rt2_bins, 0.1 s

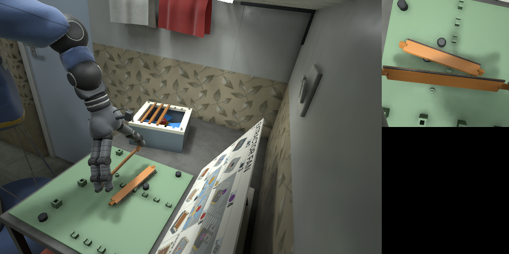R 345 -815 98, 20 -32 -93, -82 -57 1, 152, tips 0 -107 167, 15 102 170, -15 105 169. Base. Camera 142 -1279 521, 60 62 -50, 76 -65 11

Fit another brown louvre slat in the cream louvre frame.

0 144 137 135 126 126 131 0 128 128 128 128 128 128 128 128 128 128 128 128
